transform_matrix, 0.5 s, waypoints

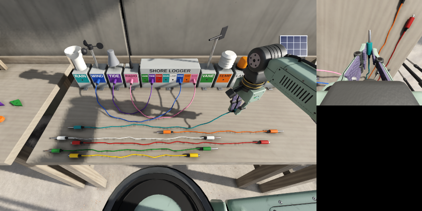R 601 -331 95, 2 -9 -100, -96 -30 0, 13. Base. Head 0 50. Camera 233 0 564, 64 0 -77, 0 -100 0
matrix: 0.295 -0.955 0.024 0.601 -0.951 -0.296 -0.089 -0.331 0.092 0.003 -0.996 0.095; gripper: 0.013
base: 0.000 0.000 0.000
head: -0.002 0.880

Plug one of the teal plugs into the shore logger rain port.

matrix: 0.769 -0.637 0.061 0.658 -0.635 -0.771 -0.053 -0.193 0.080 0.002 -0.997 0.096; gripper: 0.001
